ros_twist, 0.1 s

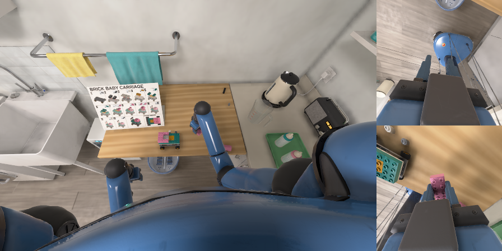R 485 -135 110, 7 4 -100, 55 -84 1, 31. L 265 234 91, 0 0 -100, 0 -100 0, 40. Base. Head -10 59. Camera 97 -12 833, 51 -9 -86, -17 -99 0

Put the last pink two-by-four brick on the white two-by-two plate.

right_twist: {linear: {x: 0.012, y: 0.267, z: 0.044}, angular: {x: 0.01, y: 0.04, z: -0.97}}
right_gripper: {position: 0.000}
left_twist: {linear: {x: 0.000, y: 0.000, z: 0.000}, angular: {x: 0.00, y: 0.00, z: 0.00}}
left_gripper: {position: 0.040}
cmd_vel: {linear: {x: 0.000, y: 0.000}, angular: {z: 0.00}}
head: {pan: 0.00, tilt: 0.00}
